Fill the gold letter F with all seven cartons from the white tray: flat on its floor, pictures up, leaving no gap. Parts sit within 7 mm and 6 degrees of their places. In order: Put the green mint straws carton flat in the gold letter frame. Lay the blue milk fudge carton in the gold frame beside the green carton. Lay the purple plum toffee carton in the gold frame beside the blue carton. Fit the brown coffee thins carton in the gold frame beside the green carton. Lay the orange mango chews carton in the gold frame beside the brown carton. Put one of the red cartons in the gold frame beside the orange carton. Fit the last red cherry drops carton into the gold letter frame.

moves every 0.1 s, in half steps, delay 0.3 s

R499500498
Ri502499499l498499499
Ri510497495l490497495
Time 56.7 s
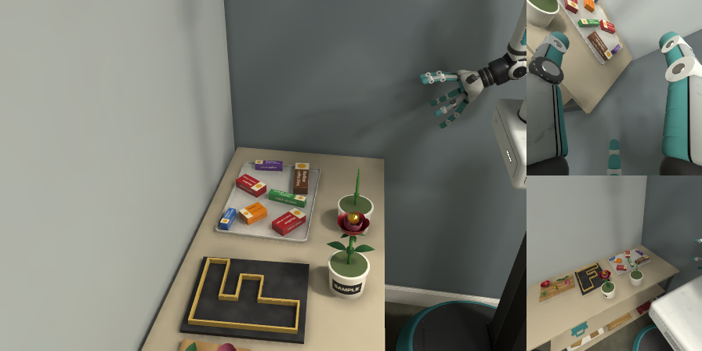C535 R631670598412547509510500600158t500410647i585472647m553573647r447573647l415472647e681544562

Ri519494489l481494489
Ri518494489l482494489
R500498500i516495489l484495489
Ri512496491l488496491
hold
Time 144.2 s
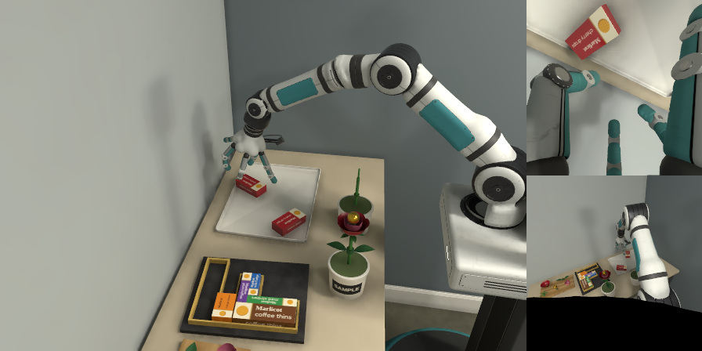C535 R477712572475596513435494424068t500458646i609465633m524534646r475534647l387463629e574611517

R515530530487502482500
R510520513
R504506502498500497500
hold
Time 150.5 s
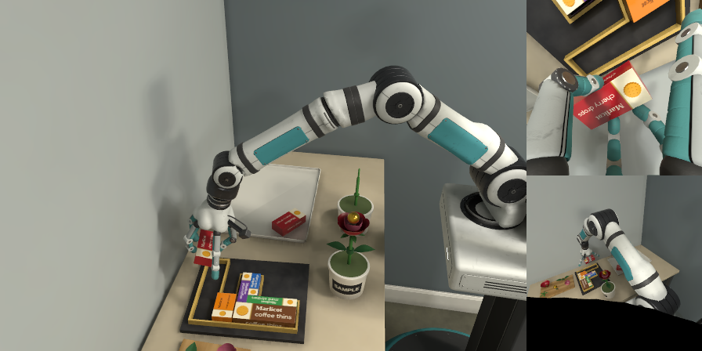C535 R456715480474596502404474502053t500465647i605466637m520528646r480527647l400467640e565610480

R502534487500506484500
R503516498500502493500
hold
Rm500497499
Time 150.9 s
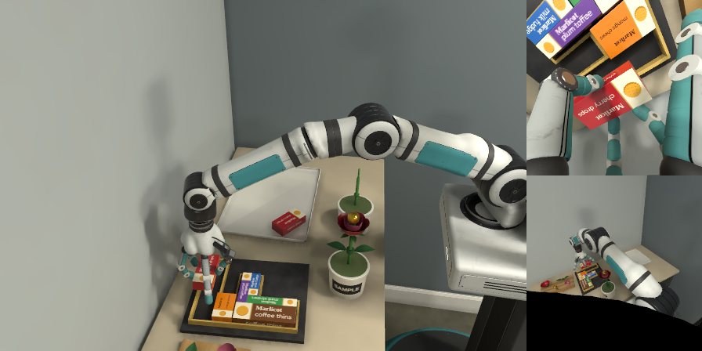C535 R455724469497600501401497512053t500465647i605466637m520528646r480527647l400467640e555629475

hold
R503502501
R502512499499498498500
R502518499
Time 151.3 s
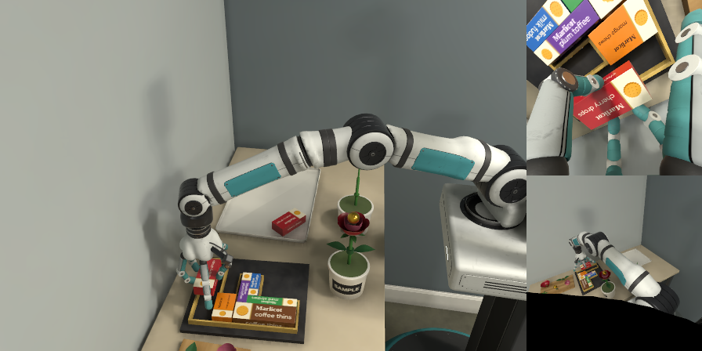C535 R456726468500600501401500513053t500465647i605466637m520528646r480527647l400467640e553633475

R503516501
R505514501
R505516501
R505520501
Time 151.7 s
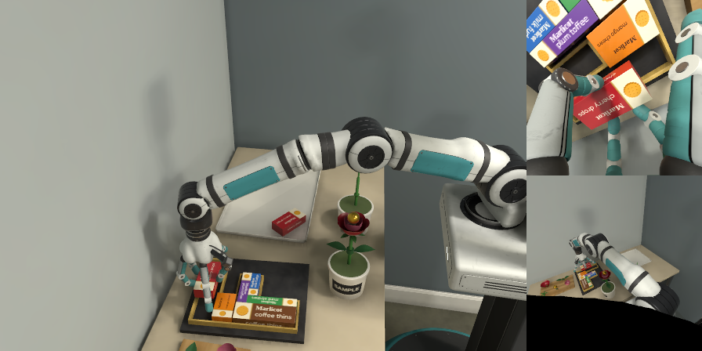C535 R456729468501600501401501512053t500465647i605466637m520528646r480527647l400467640e552636475

R504522500
R503520501
R501516502
R504512502t500503499m500498500r501497499l498499498
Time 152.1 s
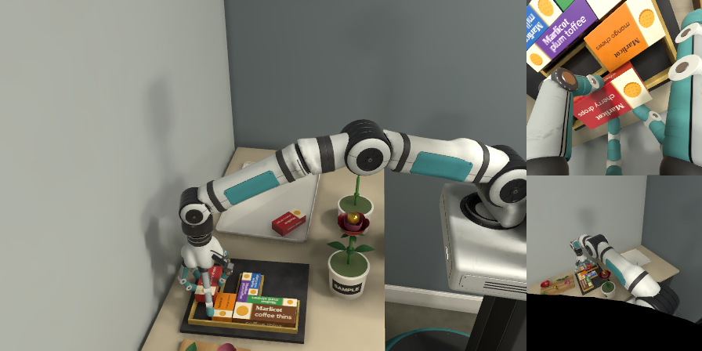C535 R456733468501600501401501512053t500465647i605466637m520528646r480527647l400467640e552637475

R503506501t500501500m500499500r500499500l499500500
Rt500499500m500501500r500501500
R503498501m501501500r499501500
Rt500499500m501501500r499501500
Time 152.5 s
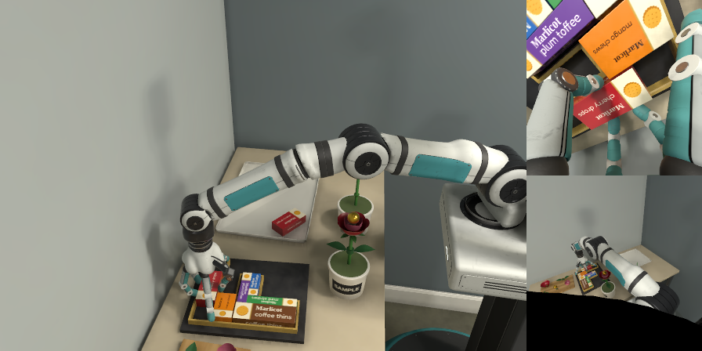C535 R456738468501600501401501512053t500465647i605466637m520528646r480527647l400467640e551639475

Rt500499500m501501500r499501500l501500501
Rt500496500m503503500r497503500l500499500
Rm502503500l501500500
Ri503499497r498503500l495499497
Ri505498495m501501500l491498493
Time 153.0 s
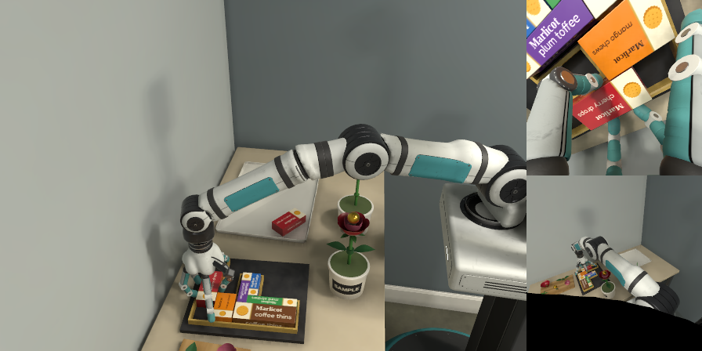C535 R456738468501600501401501512056t500463647i605466637m521529647r479529647l400467640e551640475

Ri507498494l489497492
Ri508497493l492497493
Rl495498495
Rl497499497
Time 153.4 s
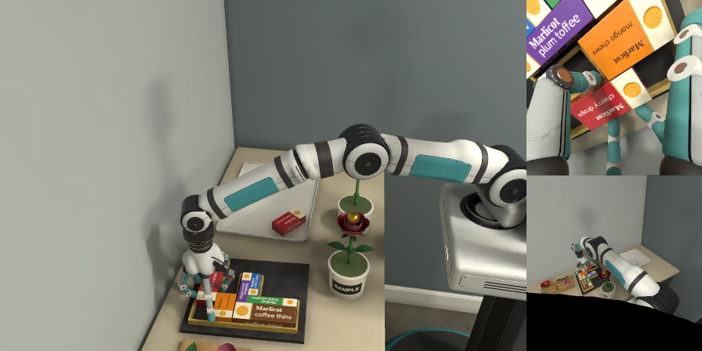C535 R456738468501600501401501512064t500459647i605466636m523532647r476532647l397467637e551639475

hold
R504490507500498500500l497499498
R508472514500494500500l496499496
R513460527500488500500l497499497
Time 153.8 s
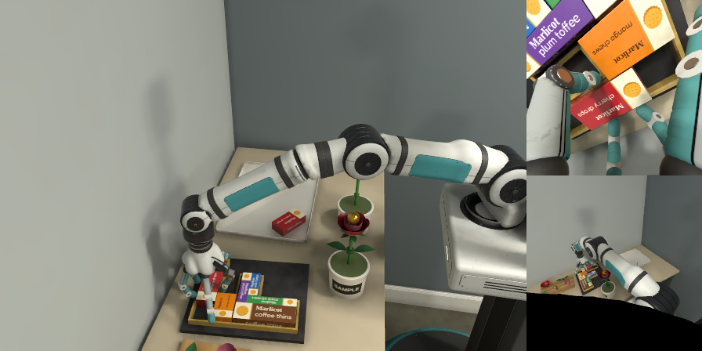C535 R456738468501600501401501512064t500459647i612464630m523532647r476532647l391465633e551639475

R519464545500482500500
R522474559498478501500
R524484562498476501500
R525494564500478500500
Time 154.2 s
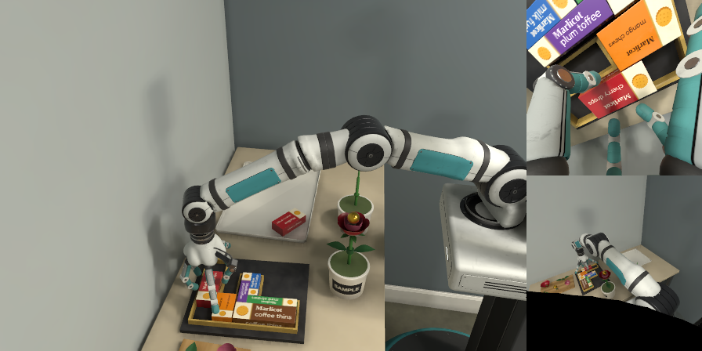C535 R458732472501600501400501505064t500459647i612464630m523532647r476532647l388464629e553635476

R524504562500478500500
R523510556500478500500
R519514545501480502500
R514518531501486502500
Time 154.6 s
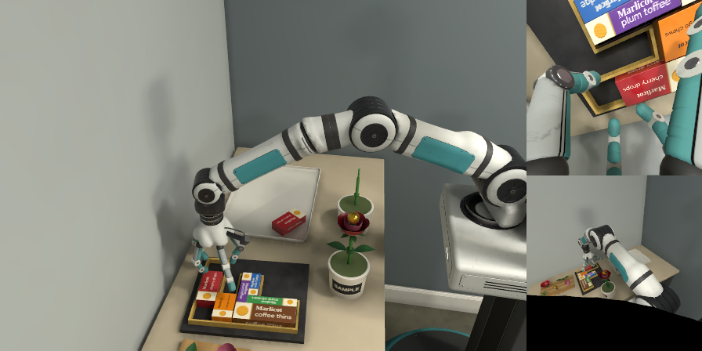C535 R463730485500600501401501488064t500459647i612464630m523532647r476532647l387463629e556627482

R509518520500494500500
R507518508
R503514498500500500500
R500508484
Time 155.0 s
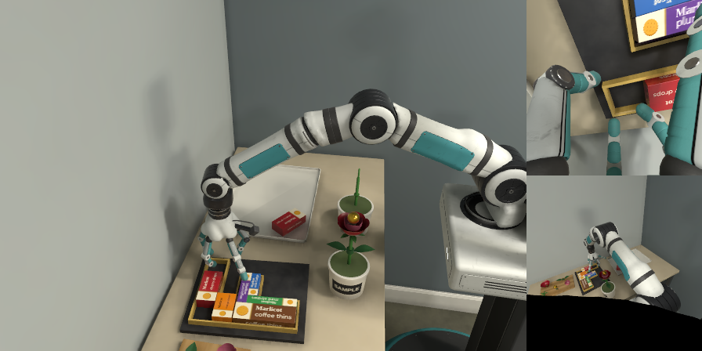C535 R466734494500600501403500475064t500459647i612464630m523532647r476532647l387463629e557624487

R498502469
R497498458
R496498454m501501500
R496498456
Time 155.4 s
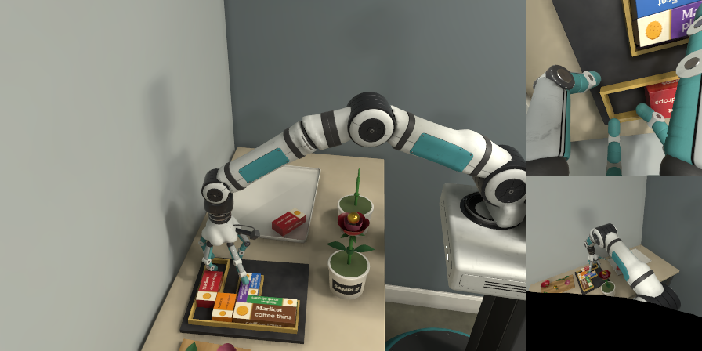C535 R466737492500600500403500475064t500459647i612464630m523532647r476532647l387463629e556626487

R498498469
R501498481
hold
hold
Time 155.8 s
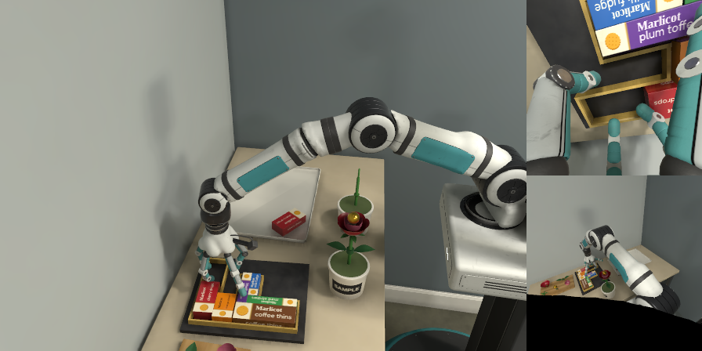C535 R464737482500600501403500475064t500459647i612464630m523532646r476532647l387463629e555627482

hold
R503472501t500498500m501502501r499502500
R504448502499502503500m501502500
R506440506500506512500
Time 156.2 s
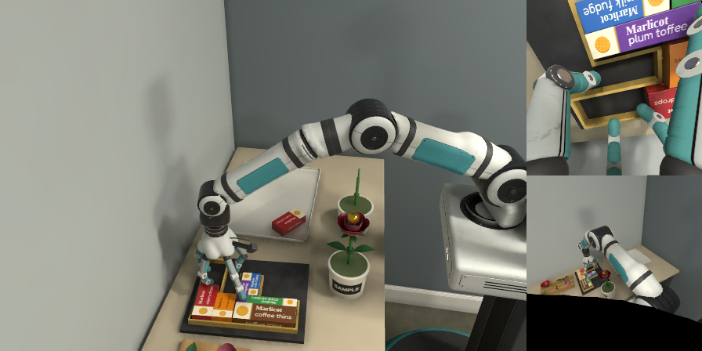C535 R464737481500600501403500475065t500459647i612464630m524533646r476532647l387463629e555627481

R509448511500510521500
R512454514498512529500
R517458518497512532500
R522460526498514533500
